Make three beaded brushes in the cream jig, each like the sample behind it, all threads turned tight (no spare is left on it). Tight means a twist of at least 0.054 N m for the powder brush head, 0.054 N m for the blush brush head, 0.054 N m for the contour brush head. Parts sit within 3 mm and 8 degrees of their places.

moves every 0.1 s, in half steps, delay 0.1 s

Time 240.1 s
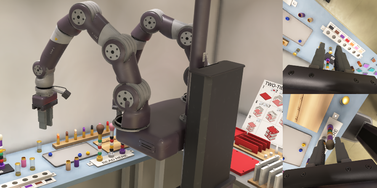C519 R485691683499600499599501486028e513569673 L412668623501600500460500409026e453556605

R502498500502388500500
R502498500500390500500
R502500500500396500500
R502500500500424502500
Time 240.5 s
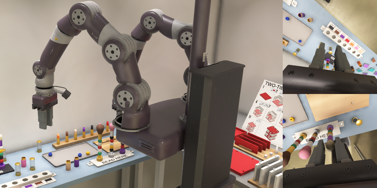C519 R485691683500600500578500562028e512569673 L412668623501600500460500409026e453556605

R502498498500464502486
R504498500500528500500
R504498500500582500500
R502498500500608500492
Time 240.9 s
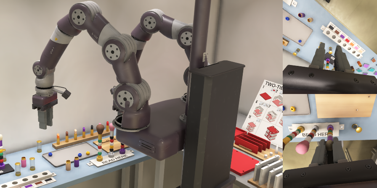C519 R485691683500600500574501567019e513569673 L412668623501600500460500409026e453556605

R502498500500612500500
R502498500500612500500
R502498498498612500500
R502498498498612500500
